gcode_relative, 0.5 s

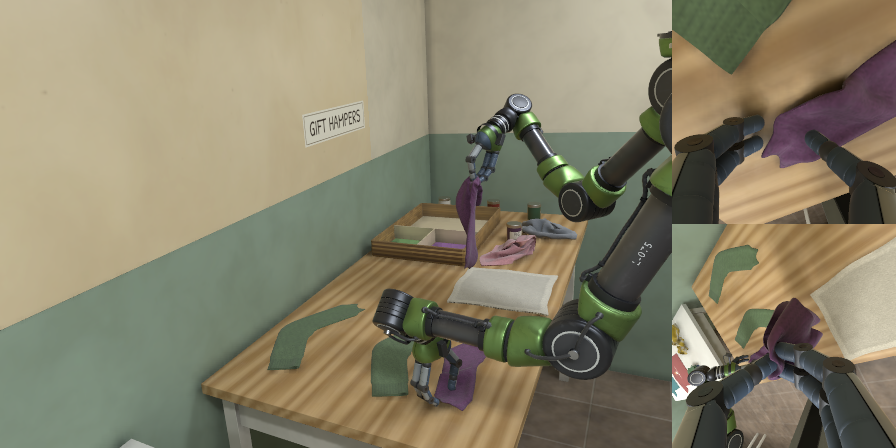R 560 -414 1152, 20 41 -89, -39 -80 -46, 0, tips 0 -14 142, 12 0 144, -12 -1 146. L 502 91 802, -14 -6 -99, -47 -87 12, 40, tips 0 30 145, 12 -28 146, -12 -28 147. Base. Camera 163 1040 1500, 49 -82 -29, -87 -49 -8

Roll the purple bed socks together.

T2 G91 G1 X3.1 Y5.0 Z0.5 A3.9 B-2.1 C-0.5 S40.6
